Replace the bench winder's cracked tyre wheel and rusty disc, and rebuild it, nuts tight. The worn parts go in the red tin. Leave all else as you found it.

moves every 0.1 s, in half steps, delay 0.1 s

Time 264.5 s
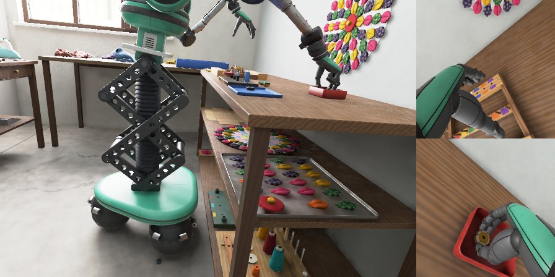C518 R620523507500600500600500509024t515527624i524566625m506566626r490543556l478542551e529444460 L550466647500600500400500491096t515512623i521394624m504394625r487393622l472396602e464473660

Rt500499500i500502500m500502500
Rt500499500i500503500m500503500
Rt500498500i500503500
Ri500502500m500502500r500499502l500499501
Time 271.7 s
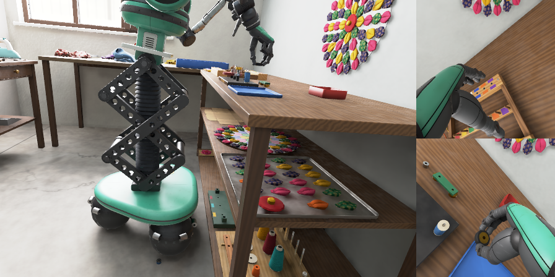C518 R551501518499600500595501530023t515527624i524565625m506566625r490543556l478542551e506436429 L550466647500600500400500491096t515512623i521394624m504394625r487393622l472396602e464473660

R486480613502524499500t501521494m500489496e587478621
R479484612502524499500t502520494i498491498e572486632
R472490610500526500500t502519495i498492498m500490496e559494636
R461498606500528500500t502517495e544502638
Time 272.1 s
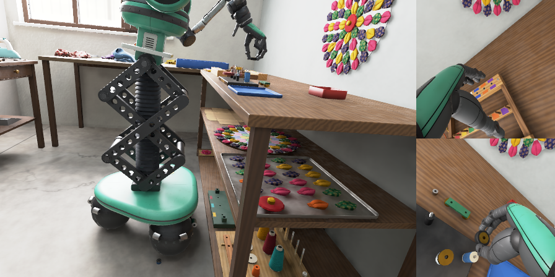C518 R549497542500600500599500511023t514528624i524564625m506566625r490543556l478542551e526432454 L550466647500600500400500491096t515512623i521394624m504394625r487393622l472396602e464473660

R450506600500530500500t501515496i499493498m500492497e529510638
R445512578500532500500t501514497i499494499m500493498e515516620
R445516548502528499500t501513497e503518592
R459518522502520499500t501512497i499495498
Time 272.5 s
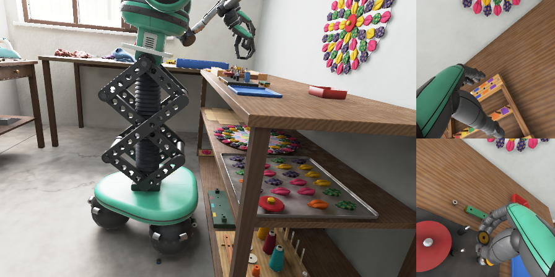C518 R539497563500600499599500488023t515527624i524565625m507566625r490543556l478542551e533434484 L550465648500600500400500491096t515512623i521394624m504394625r487393622l472396602e464473660

R481518506t501510498m500495498
R496514500501502502500t500506499i499497499m500497499
Rt500505499i499498500m500496499r500500501l501499501
Rt501507498m500496498r500500502l501499502
